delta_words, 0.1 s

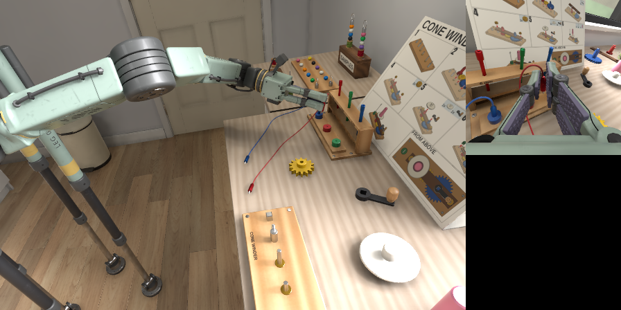R 176 387 666, 85 21 -48, -45 -19 -87, 8. Camera 1286, -8 63 77, 99 13 0

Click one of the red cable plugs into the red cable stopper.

R right 9 down 21 away 7 tipaway 5 ccw 2 tipright 9 close 8
